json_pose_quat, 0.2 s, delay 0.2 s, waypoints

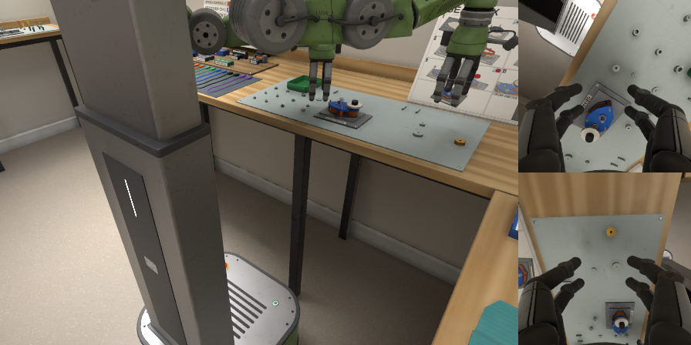R 457 -408 966, 0 0 -100, -100 2 0, 66, tips 18 -41 147, 18 41 147, -18 41 147, -18 -41 147. L 385 -91 927, 0 0 -100, 84 54 0, 65, tips 18 40 147, 18 -40 147, -18 -40 146, -18 40 146. Base. Camera -403 -536 1246, 63 54 -55, 64 -77 -2
{"right": {"position": [0.457, -0.408, 0.966], "rotation": [0.001, -0.702, 0.712, -0.002], "gripper": 0.066, "thumb": [0.018, -0.041, 0.147], "index": [0.018, 0.041, 0.147], "middle": [-0.018, 0.041, 0.147], "ring": [-0.018, -0.041, 0.147]}, "left": {"position": [0.385, -0.091, 0.927], "rotation": [0.001, -0.482, -0.876, -0.001], "gripper": 0.065, "thumb": [0.018, 0.040, 0.147], "index": [0.018, -0.040, 0.147], "middle": [-0.018, -0.040, 0.146], "ring": [-0.018, 0.040, 0.146]}, "base": [0.000, 0.000, 0.000]}

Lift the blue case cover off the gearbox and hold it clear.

{"right": {"rotation": [0.001, -0.704, 0.710, -0.003], "gripper": 0.067}, "left": {"position": [0.408, -0.147, 0.927], "rotation": [0.000, -0.689, -0.725, -0.002], "gripper": 0.066}, "base": [0.001, -0.001, 0.000]}
